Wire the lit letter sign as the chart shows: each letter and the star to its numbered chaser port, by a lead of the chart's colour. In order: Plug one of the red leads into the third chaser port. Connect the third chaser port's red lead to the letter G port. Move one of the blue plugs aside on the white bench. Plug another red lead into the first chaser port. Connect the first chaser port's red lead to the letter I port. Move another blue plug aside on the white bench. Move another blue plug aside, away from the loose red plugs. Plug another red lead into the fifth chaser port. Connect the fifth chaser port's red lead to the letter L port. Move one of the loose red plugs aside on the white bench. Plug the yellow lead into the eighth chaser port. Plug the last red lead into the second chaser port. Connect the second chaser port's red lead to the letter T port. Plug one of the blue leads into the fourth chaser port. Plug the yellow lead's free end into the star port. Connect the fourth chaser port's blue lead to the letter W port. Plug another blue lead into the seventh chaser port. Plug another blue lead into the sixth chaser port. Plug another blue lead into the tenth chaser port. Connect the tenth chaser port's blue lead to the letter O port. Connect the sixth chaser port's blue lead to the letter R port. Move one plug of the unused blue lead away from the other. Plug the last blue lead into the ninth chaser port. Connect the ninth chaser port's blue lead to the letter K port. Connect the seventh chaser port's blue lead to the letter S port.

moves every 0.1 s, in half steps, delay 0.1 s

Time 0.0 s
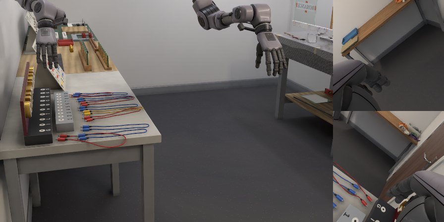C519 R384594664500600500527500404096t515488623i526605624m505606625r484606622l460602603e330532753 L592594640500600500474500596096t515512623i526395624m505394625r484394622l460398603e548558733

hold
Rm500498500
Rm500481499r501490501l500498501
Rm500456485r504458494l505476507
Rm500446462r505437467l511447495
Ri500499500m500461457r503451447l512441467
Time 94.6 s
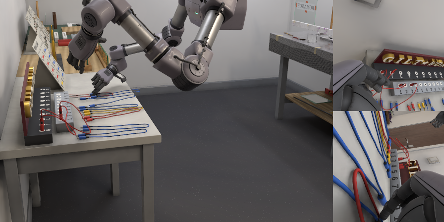C519 R406655759431568477508475404006t513531625i522561627m505543569r489540561l473538556e505587782 L435567591517546587583445513096t515512623i526395624m505394625r484394622l460398603e516578560

Rm500500504r500500503l500500502
Rr500500502l500500502
Rt502498500
R502492499
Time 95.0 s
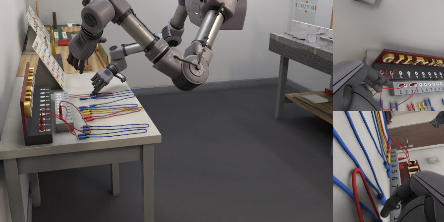C519 R406655759431568477508475404009t514530624i522564626m505543574r489540565l473538559e505587782 L435567591517546587583445513096t515512623i526395624m505394625r484394622l460398603e516578560

R502476499
R500464500
R498462501t499501500
R500474500
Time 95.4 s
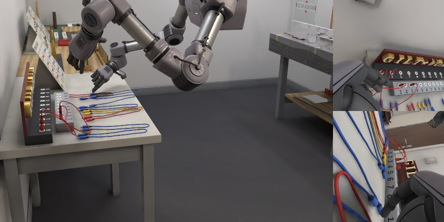C519 R406649759431568477508475404011t516528624i522564626m505543574r489540566l473538560e507585785 L435567591517546587583445513096t515512623i526395624m505394625r484394622l460398603e516578560

R500488500
hold
R500500500
hold
R507500502503506497500
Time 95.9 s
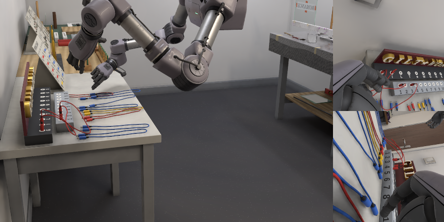C519 R406647759431568477508475404010t515529624i522564626m505543574r489540566l473538560e508584787 L435567591517546587583445513096t515512623i526395624m505394625r484394622l460398603e516578560

R517498505510514492500
R529498504518524485500
R536498506524530483500
R538496505524534483500
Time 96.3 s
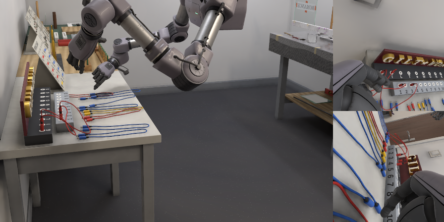C519 R410647760434574488497481402010t515529624i522564626m505543574r489540566l473538560e514582790 L435567591517546587583445513096t515512623i526395624m505394625r484394622l460398603e516578560

R537494503524536483500
R537494503525538482500
R540498504529540481500
R540502509529540481500
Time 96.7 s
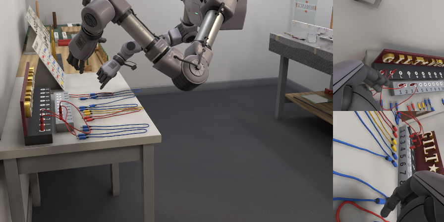C519 R418646762445582517472500404010t515529624i522565626m505543574r489540566l473538560e527584789 L435567591517546587583445513096t515512623i526395624m505394625r484394622l460398603e516578560

R538506510529540481500
R529514509524530485500
R514528503512516491500
R505536502505506496500
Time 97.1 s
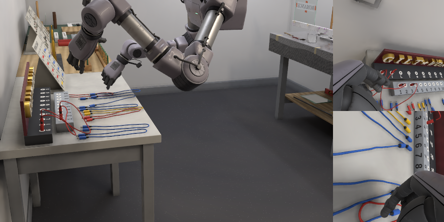C519 R426647765461582542451520415010t515529624i522565626m505543574r489540566l473538560e533593777 L435567591517546587583445513096t515512623i526395624m505394625r484394622l460398603e516578560

R503532501
R508522504
R519510510
R534504522
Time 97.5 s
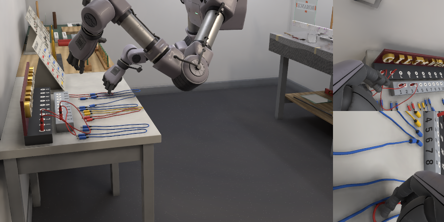C519 R427653765465581547448525418010t515529624i522564626m505543574r489540566l473538560e534596772 L435567591517546587583445513096t515512623i526395624m505394625r484394622l460398603e516578560

R552504532
R560504536
R562504537
R554504531
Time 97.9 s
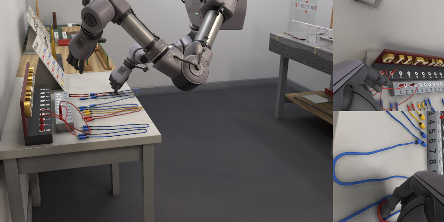C519 R436654771465581547448525418010t515529624i522564625m505543574r489540566l473538560e541588782 L435567591517546587583445513096t515512623i526395624m505394625r484394622l460398603e516578560

R544504527
R530498517498498501500
R509484507496494501500
R486472497491490505500
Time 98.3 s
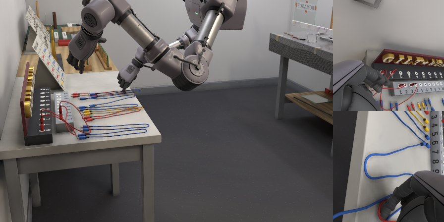C519 R445653776465581546448524418010t515529624i522564626m505543574r489540566l473538560e546578791 L435567591517546587583445513096t515512623i526395624m505394625r484394622l460398603e516578560

R464468490488486509500
R448470481485480512500
R435476473482474515500
R424486468478472516500
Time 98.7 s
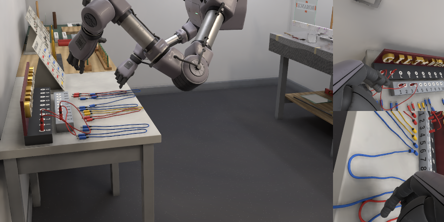C519 R439648773456582536456515411010t515529624i522564626m505543574r489540566l473538560e541572797 L435567591517546587583445513096t515512623i526395624m505394625r484394622l460398603e516578560

R417492466478472516500
R412496464478472516500
R410500463478472516500
R412502462478472516500
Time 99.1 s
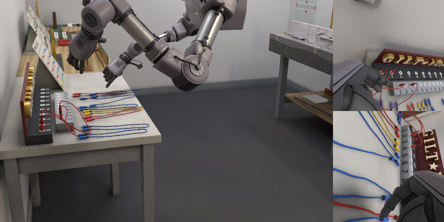C519 R422646766441580514474497404010t515529624i522564626m505543574r489540566l473538560e529576796 L435567591517546587583445513096t515512623i526395624m505394625r484394622l460398603e516578560

R414504463480474514500
R417506466483478513500
R423508471486482509500
R433510475488486509500
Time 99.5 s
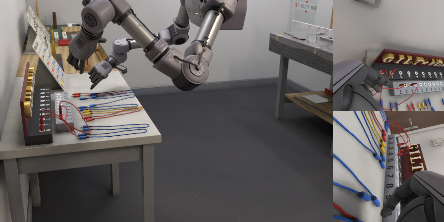C519 R403646758432573492492482402010t515529624i522564626m505543574r489540566l473538560e511586785 L435567591517546587583445513096t515512623i526395624m505394625r484394622l460398603e516578560

R442510481491488505500
R453510483495492504500
R463508486497496503500
R474508493498498501500
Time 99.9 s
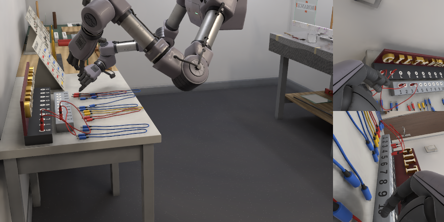C519 R390648753430569481502475403010t515529624i522564626m505543574r489540566l473538560e495589774 L435567591517546587583445513096t515512623i526395624m505394625r484394622l460398603e516578560

hold
hold
hold
R500500500
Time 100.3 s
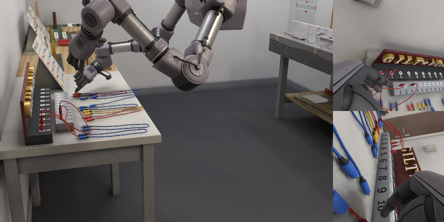C519 R387649752430568479503474404010t515529624i522564626m505543574r489540566l473538560e490588771 L435567591517546587583445513096t515512623i526395624m505394625r484394622l460398603e516578560

R497504499
R499514498
R499524498
R499530498
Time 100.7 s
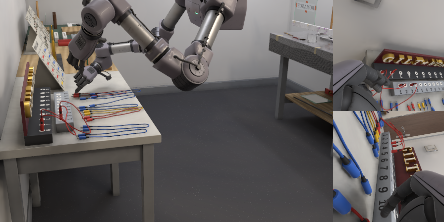C519 R387650752430568479503474403010t515529624i522564626m505543574r489540566l473538560e489588771 L435567591517546587583445513096t515512623i526395624m505394625r484394622l460398603e516578560

R499528498
R499522498503500501500
R501516497
hold
